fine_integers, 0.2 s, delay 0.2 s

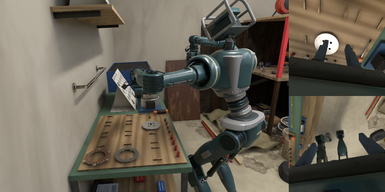R 388 -154 287, 0 0 -100, 0 -100 0, 110. L 332 419 134, 0 0 -100, 82 -57 0, 44. Base. Camera -531 1033 536, 76 -58 -30, -62 -79 -5
38775,-15380,28662,-31380,23,-11,11000,33199,41933,13444,-27838,-14462,26,4374,0,0,0

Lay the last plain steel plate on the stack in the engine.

38773,-15381,28667,-31390,23,-23,11000,25175,51076,11383,-27800,-14455,97,4374,-4,-13,-1
